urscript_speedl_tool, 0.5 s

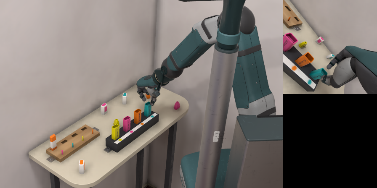R 58 983 1415, 11 98 16, -77 -1 64, 12, tips 15 28 124, 16 66 125, 7 44 70. Base. Camera 1083, 2 56 83, 100 -3 0

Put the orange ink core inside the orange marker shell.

speedl(in_tool([0.021, 0.009, -0.029, -0.01, 0.03, -0.01]), a=5)
rq_move(224)
set_thumb([0.000, 0.000, 0.000])
set_index([0.001, -0.003, 0.000])
set_middle([0.000, -0.002, 0.005])
set_base([0.000, 0.000, 0.000])
